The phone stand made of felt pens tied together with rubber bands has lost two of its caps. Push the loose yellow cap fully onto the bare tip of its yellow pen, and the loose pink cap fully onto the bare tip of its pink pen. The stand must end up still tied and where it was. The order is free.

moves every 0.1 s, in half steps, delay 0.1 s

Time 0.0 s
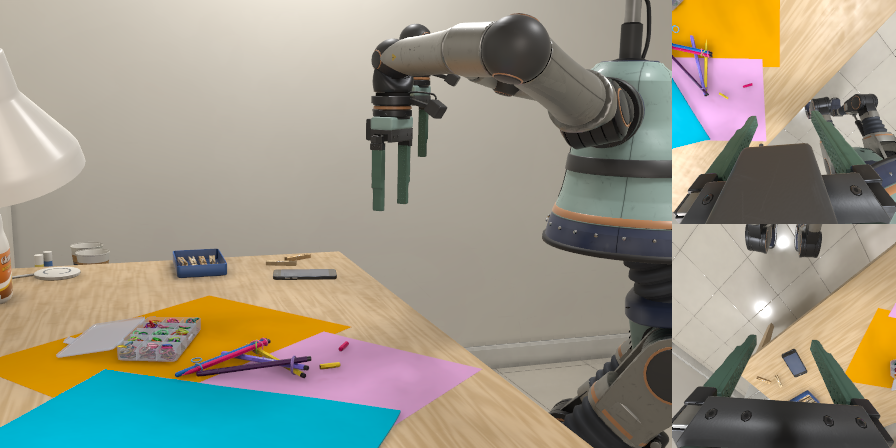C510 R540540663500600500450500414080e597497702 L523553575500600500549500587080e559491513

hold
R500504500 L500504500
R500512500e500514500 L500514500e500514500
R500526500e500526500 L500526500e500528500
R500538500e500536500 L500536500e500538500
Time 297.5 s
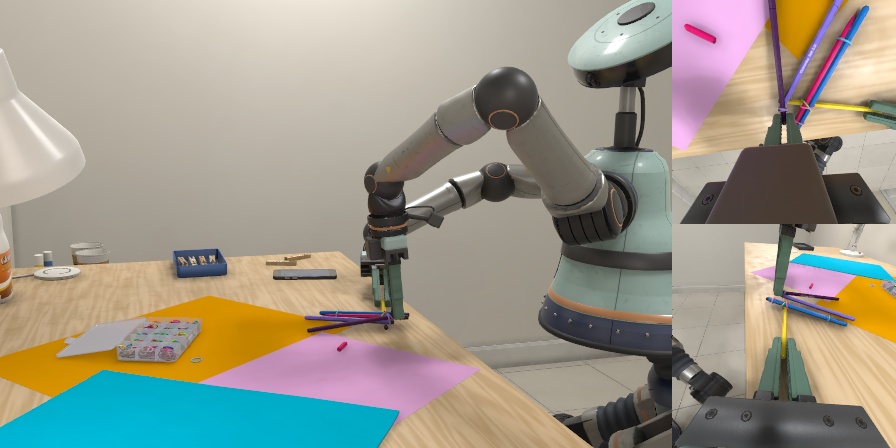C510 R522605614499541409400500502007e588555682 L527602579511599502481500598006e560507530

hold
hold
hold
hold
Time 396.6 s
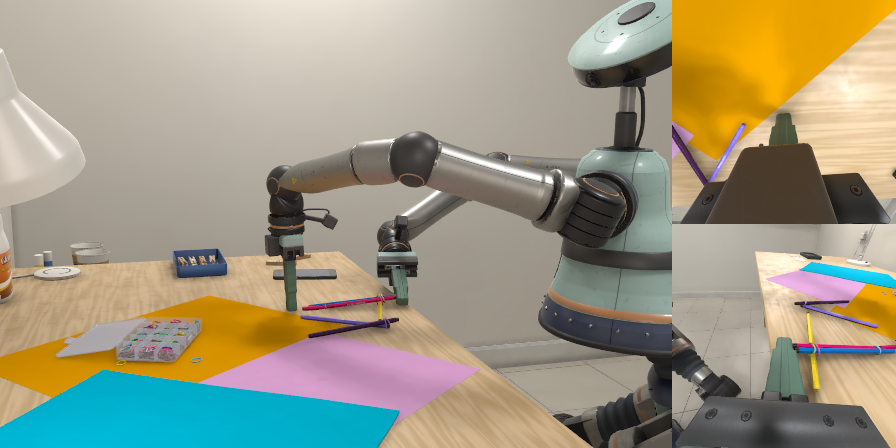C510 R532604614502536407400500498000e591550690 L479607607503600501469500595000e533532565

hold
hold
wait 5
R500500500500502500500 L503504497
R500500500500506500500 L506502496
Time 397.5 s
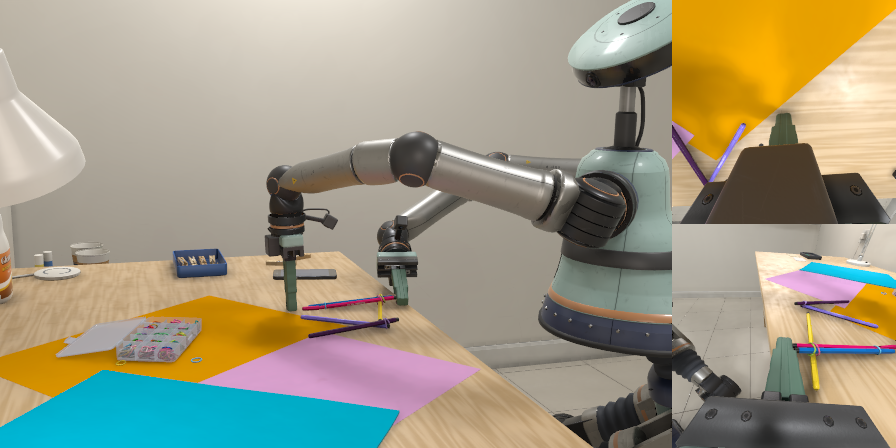C510 R532604614502536407400500498000e591550690 L479607607503600501469500595000e533532565

R498500499500506500500 L511502494
R499500497500506500500 L515502496
L514502498
L515502500
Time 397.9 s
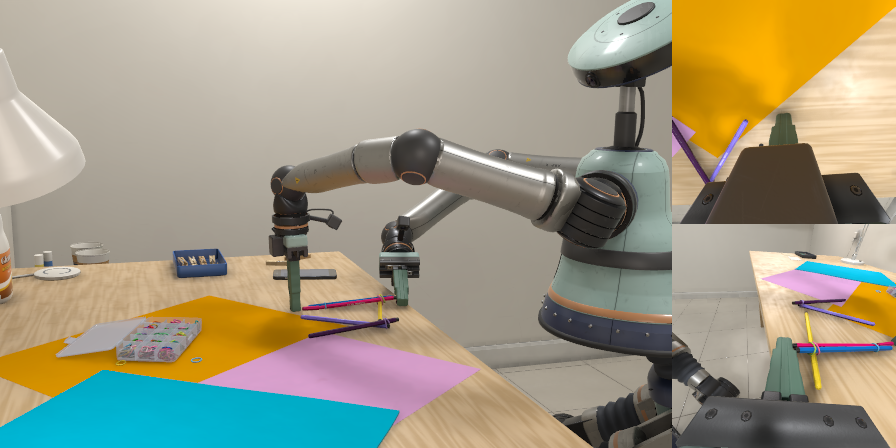C510 R532604614497536407400500503000e591549692 L481607607503600501469500595000e533530563

L513502501
L512502503
L512502503
L512502503
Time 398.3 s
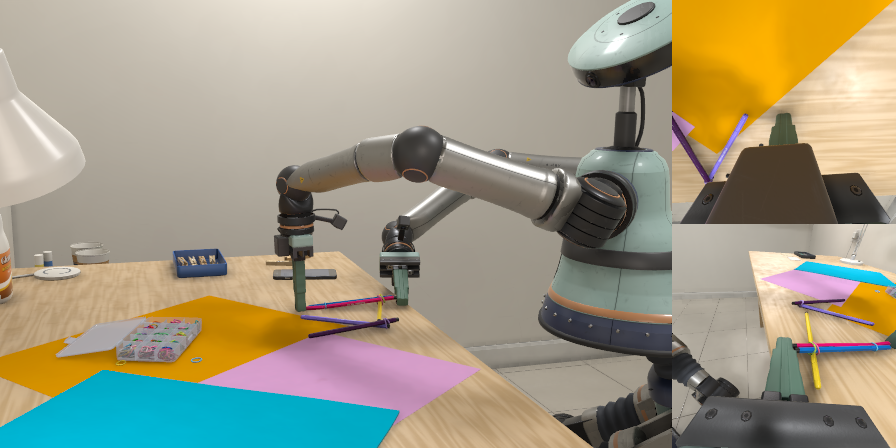C510 R532604614497536407400500503000e591548693 L483607607503600501469500595000e534529561

L510502502
L508502501
L508502501
hold
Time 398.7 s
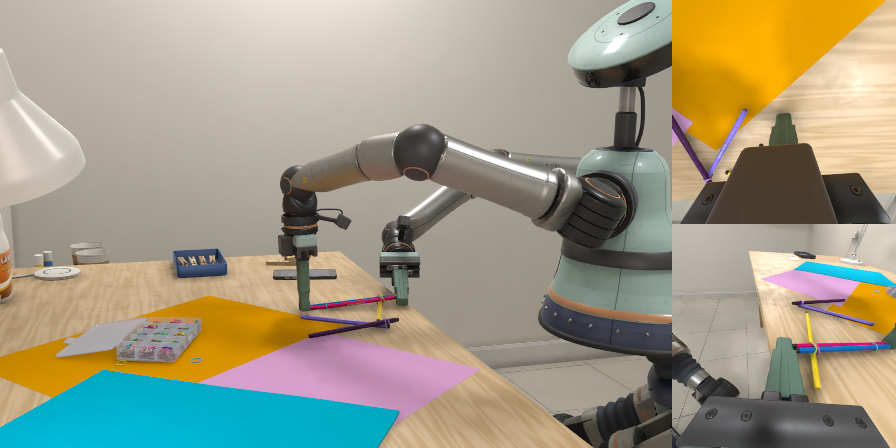C510 R532604614497536407400500503000e591548693 L485607607503600501469500595000e534528560

hold
L504502502
hold
hold
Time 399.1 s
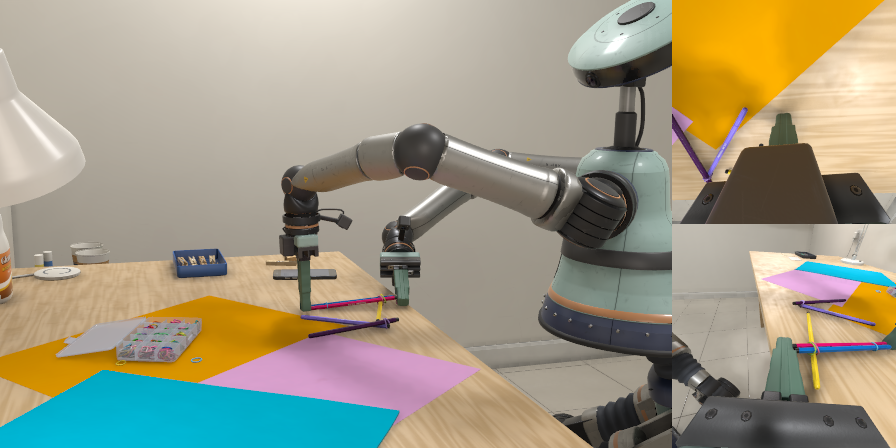C510 R532604614498536407400500502000e591548693 L486607607503600501469500595000e534528560

hold
hold
hold
hold
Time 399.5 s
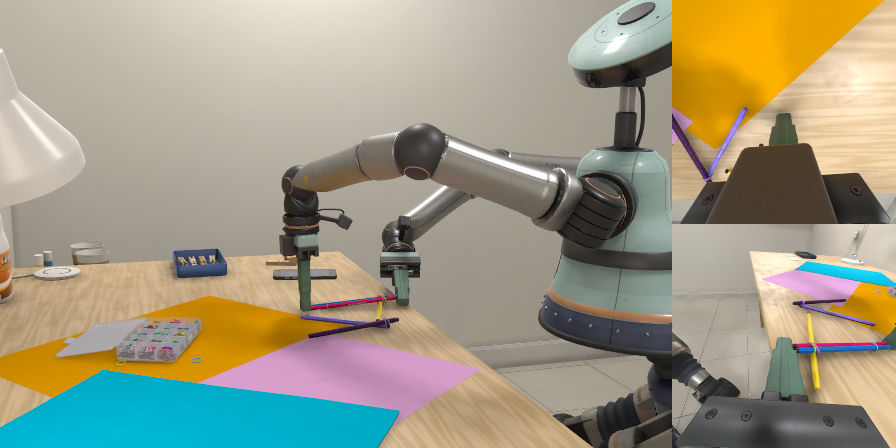C510 R532604614498536407400500502000e591548693 L486607607503600501469500595000e534528560

hold
hold
hold
hold
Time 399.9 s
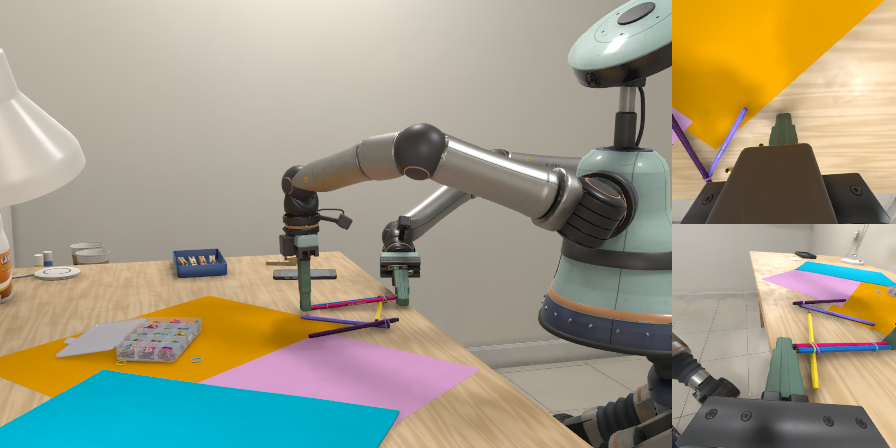C510 R532604614498536407400500502000e591548693 L486607607503600501469500595000e534528560

hold
hold
hold
hold
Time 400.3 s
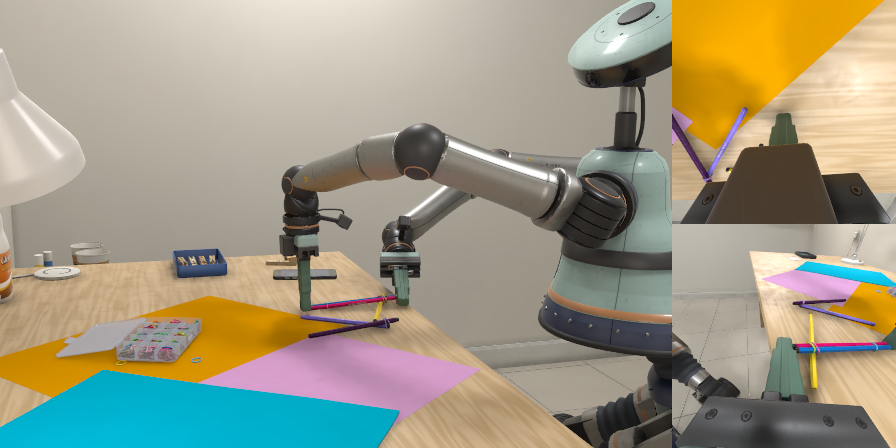C510 R532604614498536407400500502000e591548693 L486607607503600501469500595000e534528560

hold
hold
hold
hold
hold
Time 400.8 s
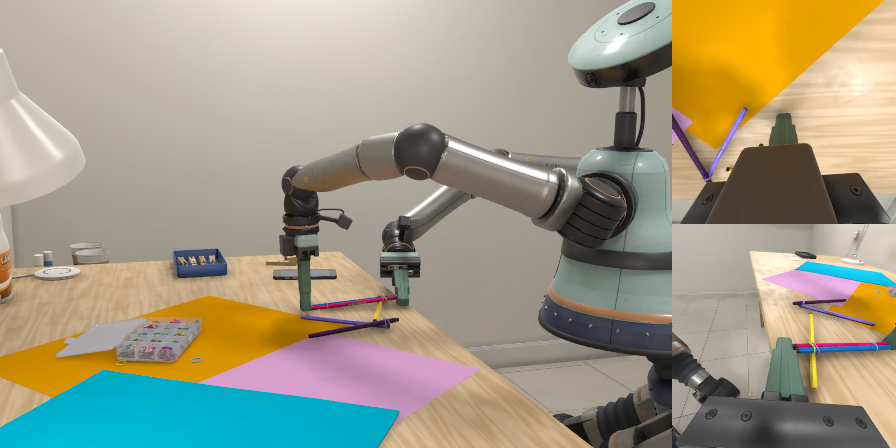C510 R532604614498536407400500502000e591548693 L486607607503600501469500595000e534528560

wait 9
R496500500500502500500 L504504502
R494500499 L505504502
R493500501 L508504501502500496500
R491500500500504500500
L510506502
R488498501 L512506503500500496500
